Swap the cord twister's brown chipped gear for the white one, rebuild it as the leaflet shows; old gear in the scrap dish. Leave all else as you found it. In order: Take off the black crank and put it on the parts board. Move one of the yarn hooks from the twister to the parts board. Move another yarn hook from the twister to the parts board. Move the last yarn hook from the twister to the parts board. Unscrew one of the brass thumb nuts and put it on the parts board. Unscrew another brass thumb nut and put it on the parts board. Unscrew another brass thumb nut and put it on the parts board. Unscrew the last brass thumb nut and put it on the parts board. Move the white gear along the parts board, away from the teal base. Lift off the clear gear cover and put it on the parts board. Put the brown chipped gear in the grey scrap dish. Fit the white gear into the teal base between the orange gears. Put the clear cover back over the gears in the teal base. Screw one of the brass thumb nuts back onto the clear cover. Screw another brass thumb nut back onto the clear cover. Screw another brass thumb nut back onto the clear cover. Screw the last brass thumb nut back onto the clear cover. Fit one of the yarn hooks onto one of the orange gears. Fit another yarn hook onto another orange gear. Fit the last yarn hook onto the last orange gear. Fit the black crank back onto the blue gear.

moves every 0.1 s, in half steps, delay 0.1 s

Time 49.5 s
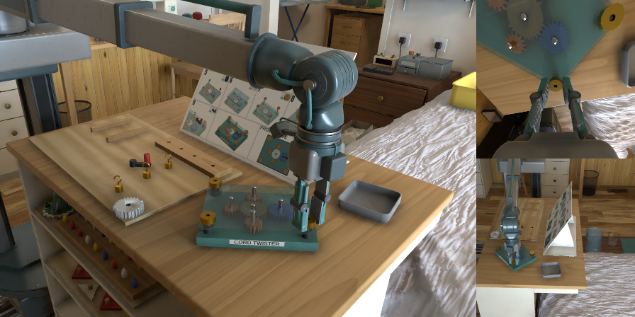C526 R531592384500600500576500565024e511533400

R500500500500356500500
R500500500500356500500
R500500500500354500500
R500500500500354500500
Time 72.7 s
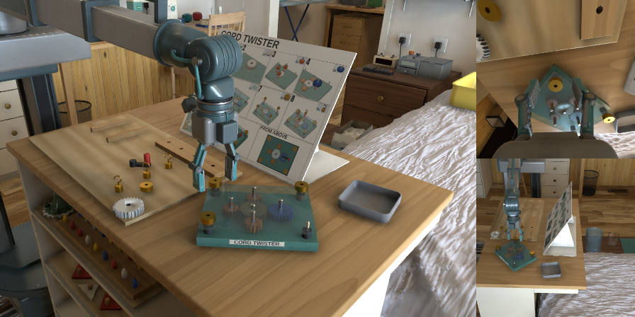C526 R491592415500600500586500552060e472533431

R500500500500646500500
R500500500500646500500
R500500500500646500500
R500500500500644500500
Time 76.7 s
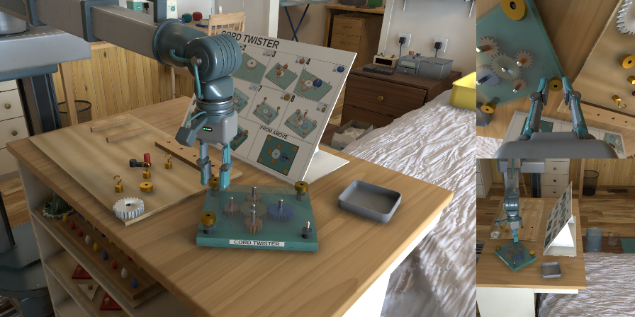C526 R491592415500600500405500530025e472532431

R500500500500454500500
R500500500500548500500
R500500500500614500500
R500500500500638500500
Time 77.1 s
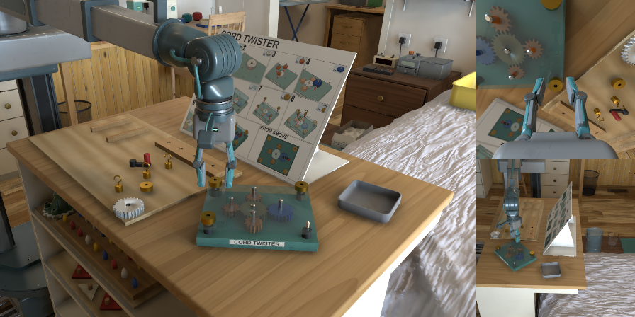C526 R491592415500600500401500514045e472532431

R500500500500644500500
R500500500500646500500
R500500500500646500500
R500500500500646500500
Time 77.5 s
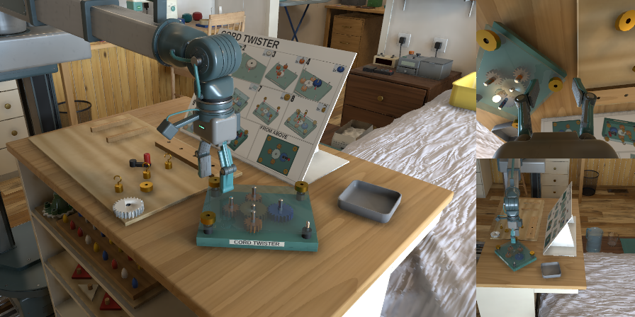C526 R491592415500600500448500586060e472532431

R500500500500646500500
R500500500500646500500
R500500500500646500500
R500500500500646500500
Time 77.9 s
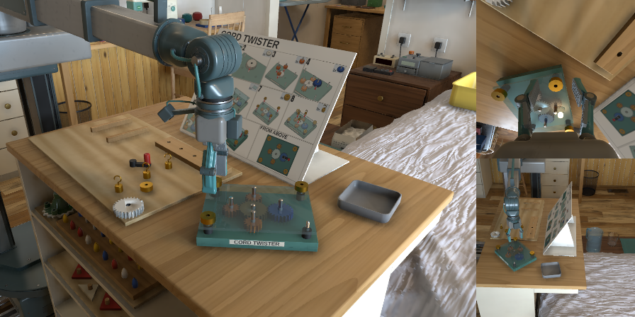C526 R491592415500600499535501594060e472532431

R500500500502644499500
R500500500502644499500
R500500500500646500500
R500500500500646500500
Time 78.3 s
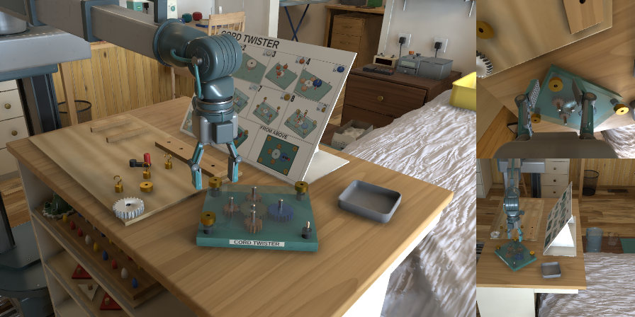C526 R491592415500600500595500532060e472532431

R500500500500646500500
R500500500500646500500
R500500500500646500500
R500500500500646500500
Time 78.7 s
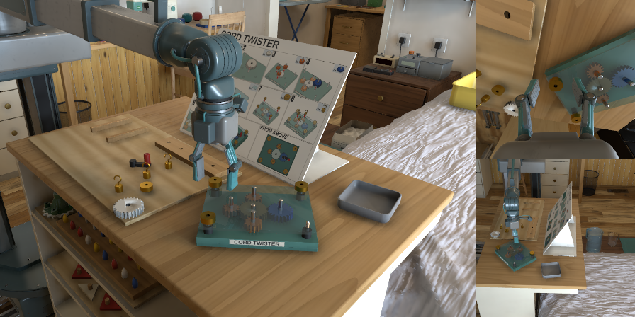C526 R491592415500600500584500445060e472532431

R500500500500644500500
R500500500500644500460
R500500500500646500460
R500500500500638500460
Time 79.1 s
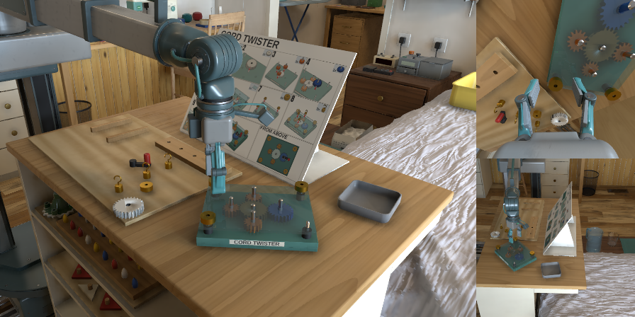C526 R491592415500600500510500400057e472532431

R500500500500596500460
R500500500500548500460
hold
hold
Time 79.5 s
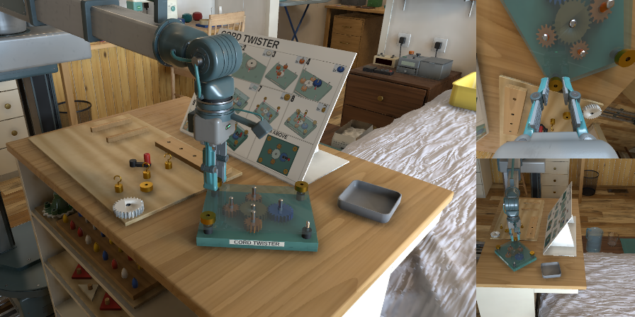C526 R491592415500600500458500409023e472532431

hold
hold
hold
R500500500500450500500
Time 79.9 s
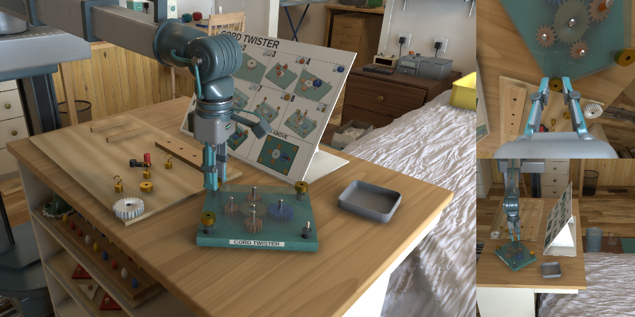C526 R491592415500600500457500410023e472532431

R500500500500400500500
R500500500500366500500
R500500500500358500500
R500500500499356498500
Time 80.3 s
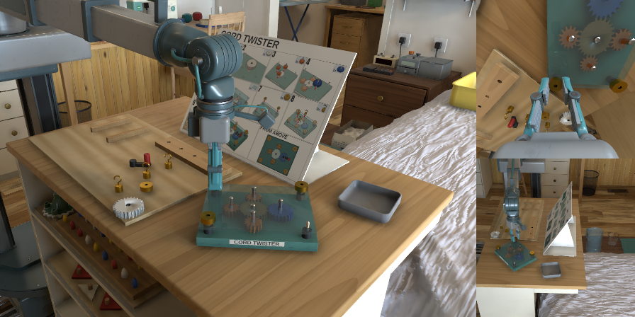C526 R491592415500600500514500401023e472532431

R500500500499354498504
R500500500500354500500
R500500500500354500500
R500500500500354500500
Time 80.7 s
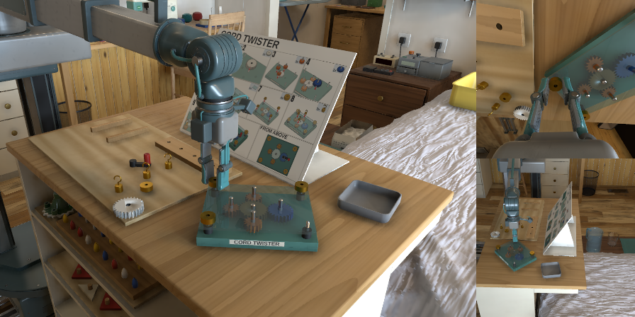C526 R491592415500600500586500449023e472532431

R500500500500354500500
R500500500500354500500
R500500500500354500500
R500500500500354500500
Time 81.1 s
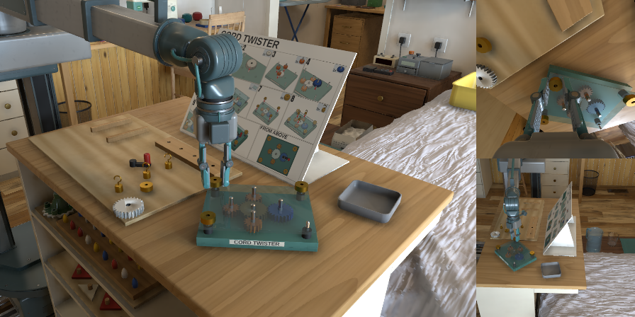C526 R492592415500600500593500536023e472532431

R500500500500354500500
R500500500500354500500
R500500500500354500500
R500500500500354500500
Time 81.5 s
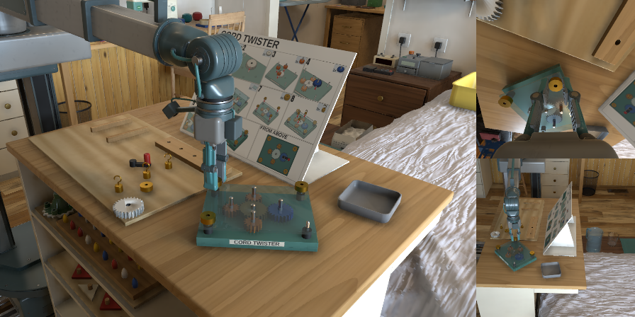C526 R492592415500600500530500595023e472532431

R500500500500354500500
R500500500500354500500
R500500500500354500500
R500500500500354500500
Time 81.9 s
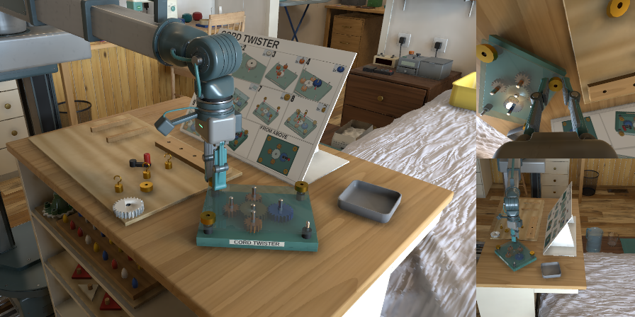C526 R492592415500600500444500583023e472532431

R500500500500354500500
R500500500500354500500
R500500500500372500537
R500500500500454500500
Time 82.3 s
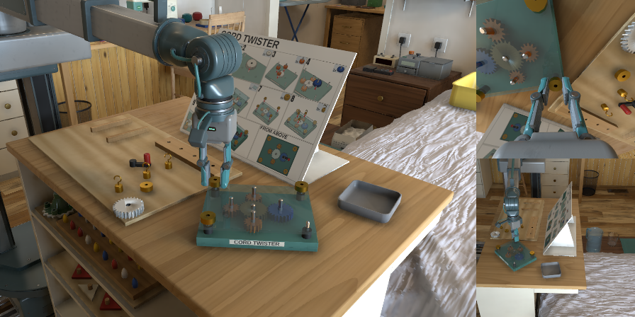C526 R491592415500600500400500509023e472532431

R500500500500548500500
R500500500500614500500
R500500500500640500500
R500500500500644500500
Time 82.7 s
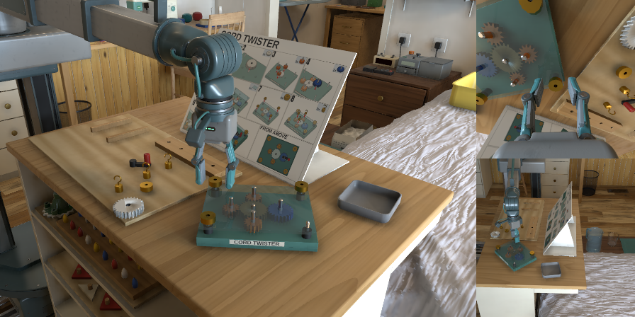C526 R491592415500600500406500535052e472532431

R500500500500646500500
R500500500500646500500
R500500500500646500500
R500502500500646500500
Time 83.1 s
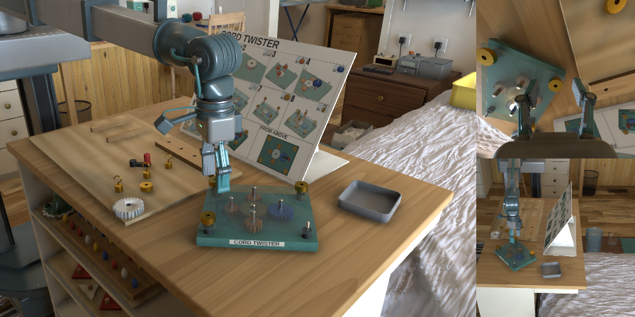C526 R491592415500600500469500595060e472532431

R500502500500646500500
R500500500500646500500
R500500500500644500500
R500500500500644500500
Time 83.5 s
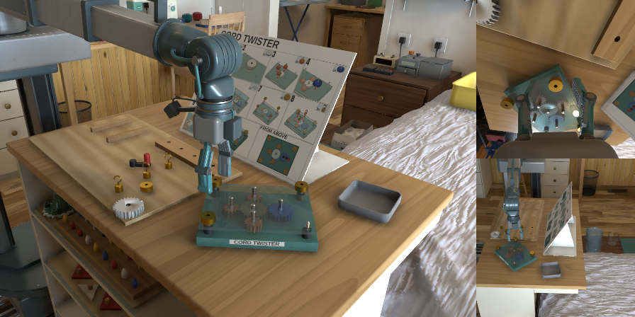C526 R491592415500600500555500584060e472532431

R500500500500646500500
R500500500500646500500
R500500500499646498500
R500500500499646498500
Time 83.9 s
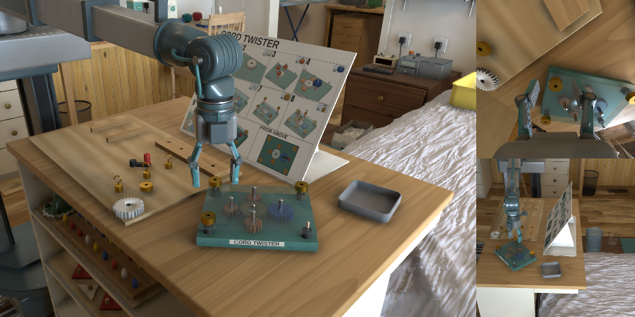C526 R491592415500600500600500509060e472532431

R500500500500646500500
R500500500502646499500
R500500500500644500500
R500500500500644500500
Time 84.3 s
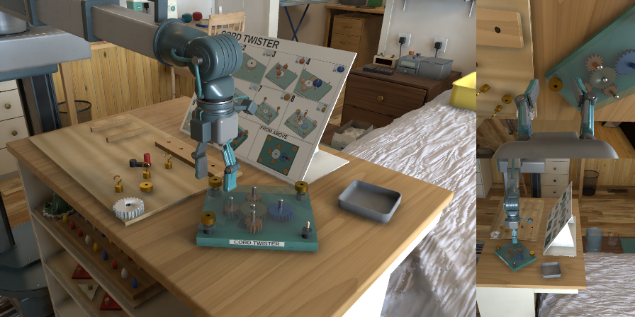C526 R492592415500600500569500428060e472532431

R500500500500646500460
R500500500500646500460
R500500500499638498460
R500500500500596500500
